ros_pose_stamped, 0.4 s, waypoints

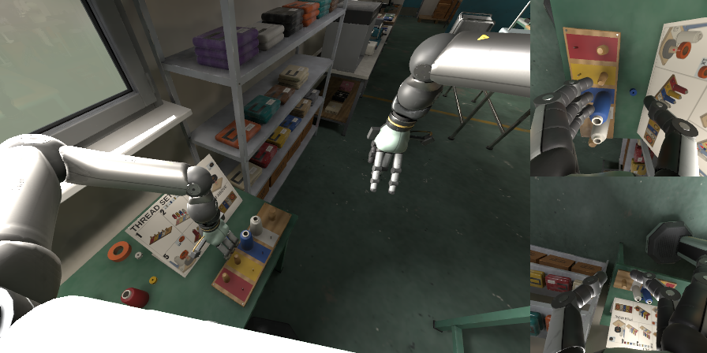R 607 -249 1221, 3 0 -100, -100 0 -3, 34, tips 0 -27 145, 23 103 129, 0 25 147, -23 102 130. L 378 216 984, 0 0 -100, 33 94 0, 75, tips 0 47 145, 23 -45 147, 0 -45 147, -23 -45 147. Base. Camera 134 13 1648, 65 11 -75, 16 -99 0
right_pose: {position: {x: 0.6066, y: -0.2485, z: 1.2214}, orientation: {x: -0.707, y: 0.707, z: -0.011, w: 0.009}}
right_gripper: {position: 0.0336}
right_thumb: {thumb_x: 0.0000, thumb_y: -0.0267, thumb_z: 0.1449}
right_index: {index_x: 0.0230, index_y: 0.1030, index_z: 0.1286}
right_middle: {middle_x: 0.0000, middle_y: 0.0246, middle_z: 0.1466}
right_ring: {ring_x: -0.0230, ring_y: 0.1015, ring_z: 0.1302}
left_pose: {position: {x: 0.3777, y: 0.2156, z: 0.9839}, orientation: {x: -0.167, y: -0.986, z: 0.001, w: 0.001}}
left_gripper: {position: 0.0748}
left_thumb: {thumb_x: 0.0000, thumb_y: 0.0471, thumb_z: 0.1451}
left_index: {index_x: 0.0230, index_y: -0.0447, index_z: 0.1468}
left_middle: {middle_x: 0.0000, middle_y: -0.0455, middle_z: 0.1467}
left_ring: {ring_x: -0.0230, ring_y: -0.0446, ring_z: 0.1466}
base: {forward: 0.0000, left: 0.0000, turn_left: 0.000}

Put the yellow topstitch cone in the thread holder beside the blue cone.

right_pose: {position: {x: 0.6063, y: -0.2479, z: 1.2215}, orientation: {x: -0.707, y: 0.707, z: -0.011, w: 0.009}}
right_gripper: {position: 0.0338}
right_thumb: {thumb_x: 0.0000, thumb_y: -0.0271, thumb_z: 0.1446}
right_index: {index_x: 0.0230, index_y: 0.1032, index_z: 0.1282}
right_middle: {middle_x: 0.0000, middle_y: 0.0250, middle_z: 0.1465}
right_ring: {ring_x: -0.0230, ring_y: 0.1029, ring_z: 0.1292}
left_pose: {position: {x: 0.2732, y: 0.3336, z: 0.9846}, orientation: {x: -0.139, y: -0.990, z: 0.002, w: 0.004}}
left_gripper: {position: 0.0740}
left_index: {index_x: 0.0230, index_y: -0.0451, index_z: 0.1468}
left_middle: {middle_x: 0.0000, middle_y: -0.0454, middle_z: 0.1467}
left_ring: {ring_x: -0.0230, ring_y: -0.0455, ring_z: 0.1466}
base: {forward: -0.0001, left: 0.0000, turn_left: 0.000}
